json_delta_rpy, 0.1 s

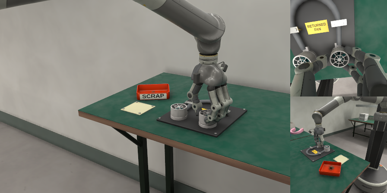R 533 -565 53, 0 0 -100, -50 -87 0, 52, tips 0 -36 176, 30 25 176, 0 39 178, -30 24 176. Camera -488 -722 508, 88 32 -36, 33 -94 -5

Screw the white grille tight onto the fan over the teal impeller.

{"arm": {"position": {"x": 0.5, "y": -0.1, "z": -0.5}, "rotation": {"roll": -0.1, "pitch": 0.0, "yaw": -11.6}, "grip": 0.24}}
